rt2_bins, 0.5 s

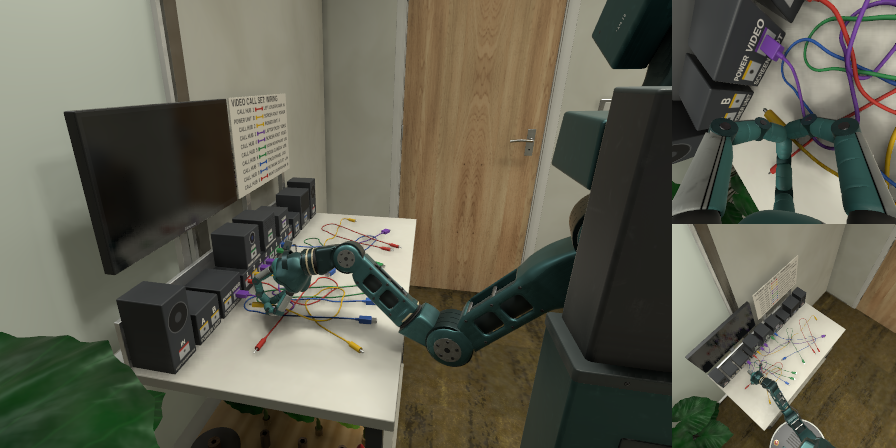R 174 627 47, -5 62 -78, 5 -78 -62, 1, tips 0 -5 134, 9 5 138, -9 5 138. Base. Camera -534 285 535, 91 22 -35, 23 -97 -1

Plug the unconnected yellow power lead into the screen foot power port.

0 137 164 117 130 129 114 254 128 128 128 128 128 128 128 127 127 128 128 128
